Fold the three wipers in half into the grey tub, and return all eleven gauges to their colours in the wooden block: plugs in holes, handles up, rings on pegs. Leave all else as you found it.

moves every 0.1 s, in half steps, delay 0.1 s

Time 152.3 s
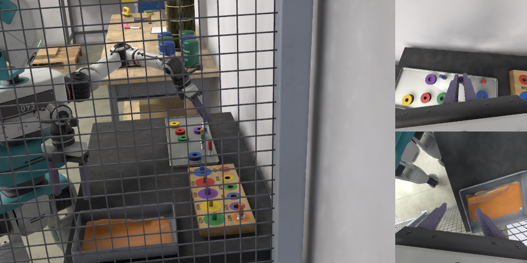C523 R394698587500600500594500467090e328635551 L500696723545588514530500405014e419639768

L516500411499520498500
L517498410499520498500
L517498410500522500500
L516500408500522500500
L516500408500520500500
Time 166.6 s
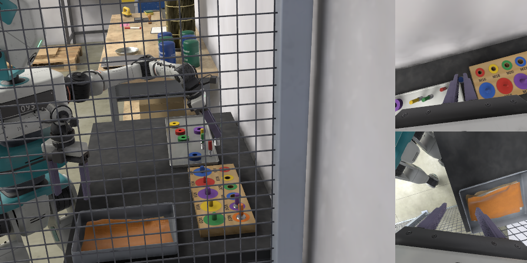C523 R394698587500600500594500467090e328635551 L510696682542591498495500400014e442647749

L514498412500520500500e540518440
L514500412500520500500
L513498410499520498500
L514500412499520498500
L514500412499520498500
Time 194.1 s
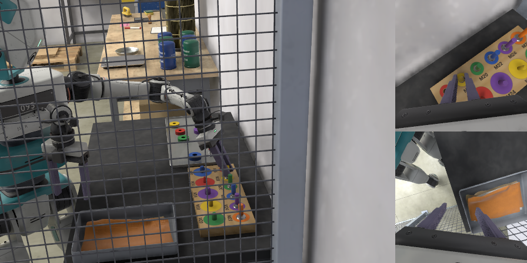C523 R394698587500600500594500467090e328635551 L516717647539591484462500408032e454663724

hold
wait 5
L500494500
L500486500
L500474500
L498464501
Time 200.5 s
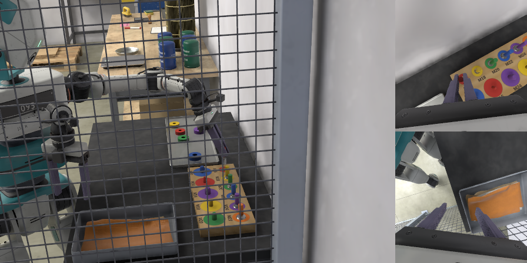C523 R394698587500600500594500467090e328635551 L514708664540591488472500404013e450657736

L501512497
hold
hold
hold
L498500501
L498502501
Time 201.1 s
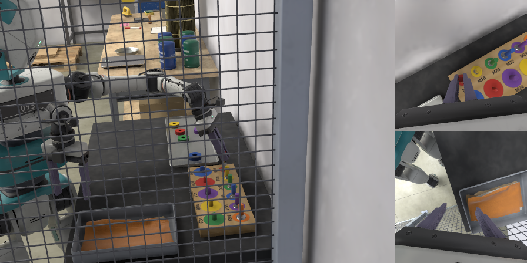C523 R394698587500600500594500467090e328635551 L514710663540591488472500404014e450658736

L500504500
L500504500
L500506500
L500506500
L500506500
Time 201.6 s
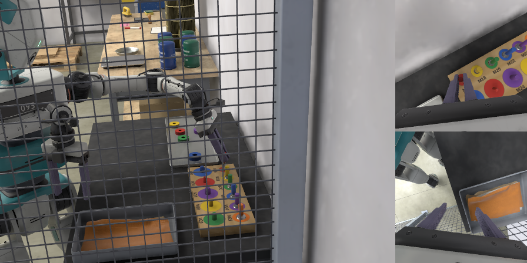C523 R394698587500600500594500467090e328635551 L514712663540591488472500404014e450658736

L500506500
L500508500e499494503
L500508500
L500508500
L500510500
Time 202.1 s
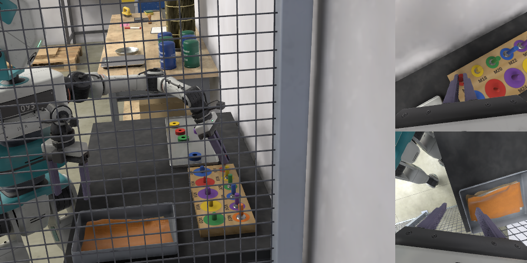C523 R394698587500600500594500467090e328635551 L514714663540591488472500404014e449657736

L500512500
L500510500
L500508500
L500506500
L500506500
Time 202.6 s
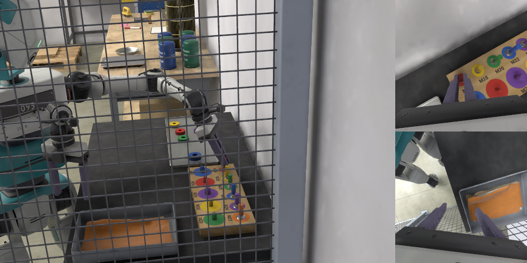C523 R394698587500600500594500467090e328635551 L514716663540591488472500404014e449658736

hold
hold
L500502500500500500520
hold
L500500500
hold
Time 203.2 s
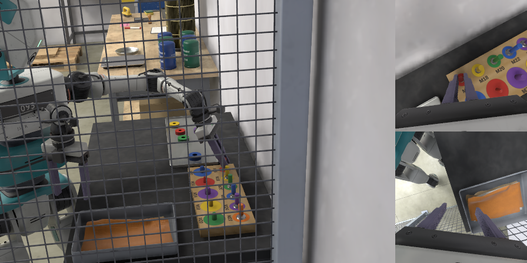C523 R394698587500600500594500467090e328635551 L514717663540591488472500404028e449658736

hold
hold
L500500500
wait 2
L500494500
L500484500
L500472500
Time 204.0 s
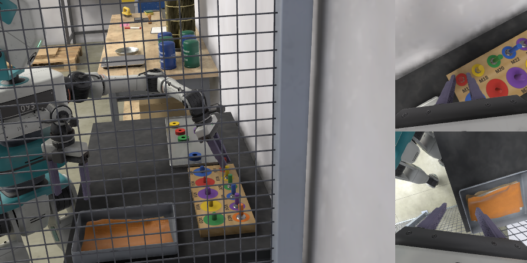C523 R394698587500600500594500467090e328635551 L514716663540591488472500404034e449658736

L499464503
L494456513500498500500
L485454529501496502504
L476464551500490500500
L467478570500484500507
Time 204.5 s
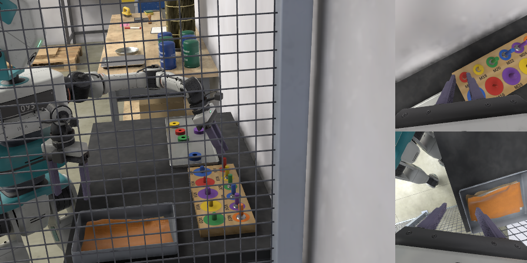C523 R394698587500600500594500467090e328635551 L511704670541591490476500403038e447653742

L462490580501480502500
L461496583501478502503
L461500583501478502500
L461502583501476502504
L462500585499476503500e442452543
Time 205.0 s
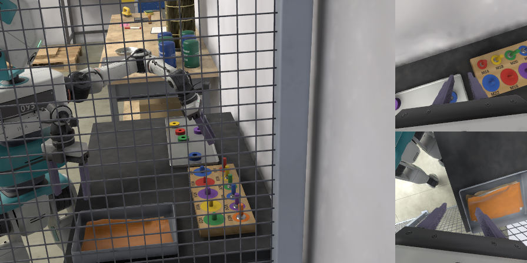C523 R394698587500600500594500467090e328635551 L501703693542591499497500400048e433638757

L461500586499476503503e438458541
L460500584500476500500e434462538
L460500584500476500503
L461500583501474502500
L461502583501474502503
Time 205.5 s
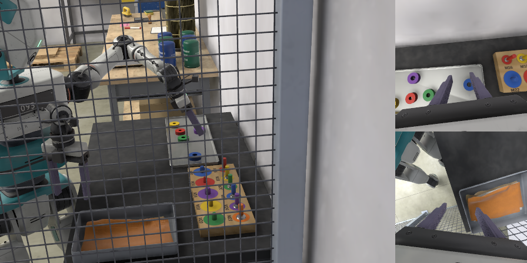C523 R394698587500600500594500467090e328635551 L490703716541591508520500402054e415627767

L461502586501476502500
L460502584499478503503
L460508581499478503500
L463518579501478502500
L470532567501480502500e462498508
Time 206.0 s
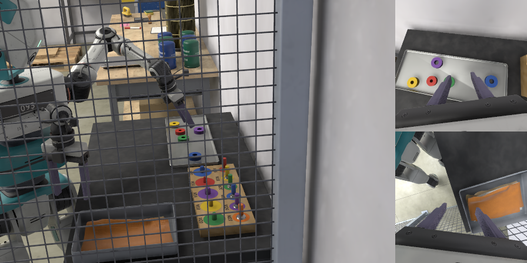C523 R394698587500600500594500467090e328635551 L479705739537591517541500409060e397620771

L476544554500484500500
L482552538502488499500
L488554522503490501503
L494550509501494502500
L498546504
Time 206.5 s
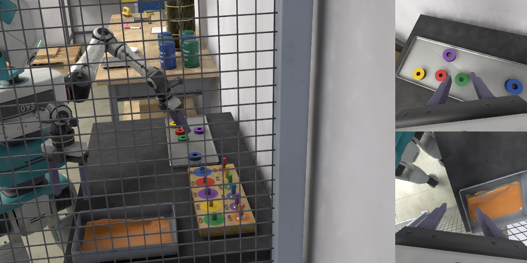C523 R394698587500600500594500467090e328635551 L475719748535591521551500414063e397622772

L499538503
L500530500
L500520500
L502514499
L500506500
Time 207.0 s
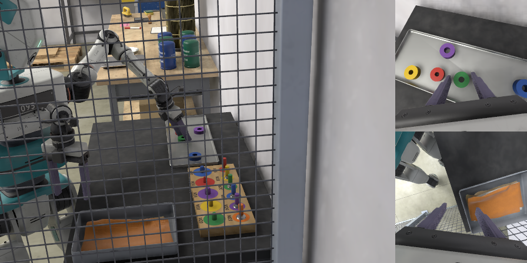C523 R394698587500600500594500467090e328635551 L475726748535591521551500414063e400624772

hold
hold
L500500500500500500460
L500500500500500500460
L500500500500500500460
hold
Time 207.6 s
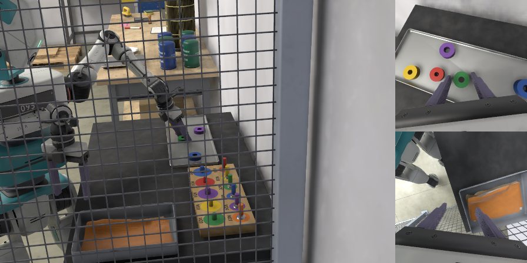C523 R394698587500600500594500467090e328635551 L475727748535591521551500414062e400624772

L500500500500500500490
L500500500500500500490
L500500500500500500490
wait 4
L500494500
L500486500
L500472500
L500462500e481496503
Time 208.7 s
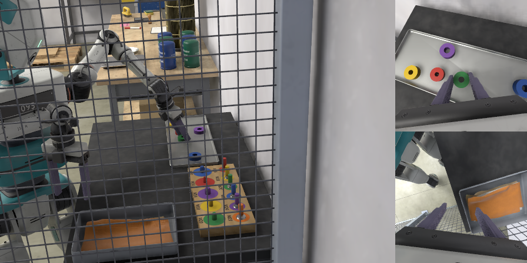C523 R394698587500600500594500467090e328635551 L475725748535591521551500414047e399623772

L499450496500502500500e475492502
L502444489500504500500
L505444468500510500500
L510450446500514500500
L514468426500516500500
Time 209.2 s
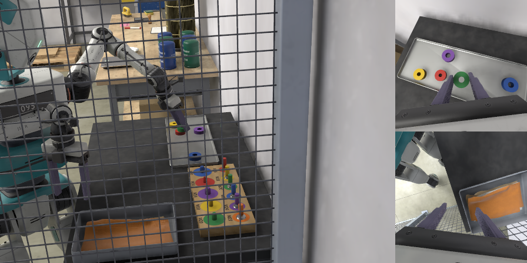C523 R394698587500600500594500467090e328635551 L476712745535591519548500412047e395621772

L516484415500518500500
L516494411500520500500
L514498412499520498500
L514498412499520498500
L516498411500520500500e566534483
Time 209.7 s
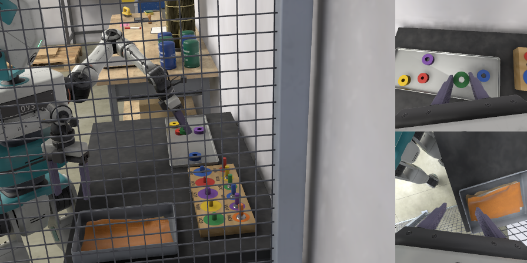C523 R394698587500600500594500467090e328635551 L479707722538591513532501405047e408624769

L517500410500520500500e569540478
L516500411499522498500e565538472
L514500412499522498500e563542468
L514498412499522498500
L516498411498522501500
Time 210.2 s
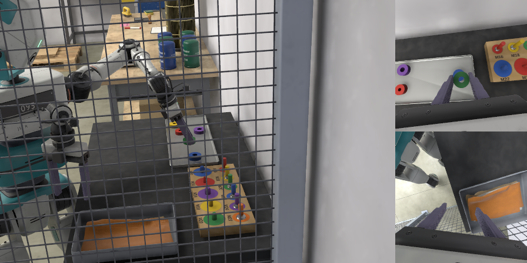C523 R394698587500600500594500467090e328635551 L484707695541591505510501401047e430637760

L516500411500522500500
L516500411499522498500
L514498412499522498500
L514498412500522500500
L514498412500524500500
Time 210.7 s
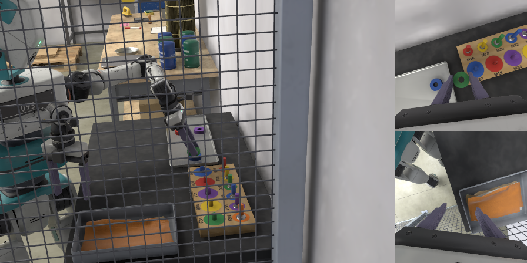C523 R394698587500600500594500467090e328635551 L488707671540591496489500401047e445651745

L514498412499524498500
L514498412499522498500
L513498410499522498500
L514500412499522498500
L516500411499522498500
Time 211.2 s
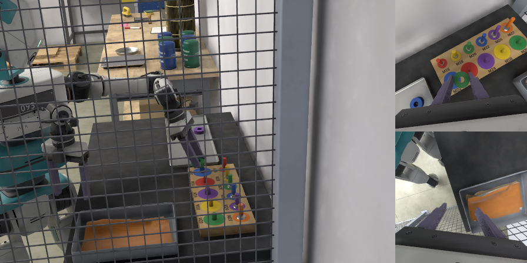C523 R394698587500600500594500467090e328635551 L491707648539591488470500405047e452660729

L513498410500522500500
L513498410499522498500e515508428
L514498412499520498500
L514496412497520499500
L514498412497520499500
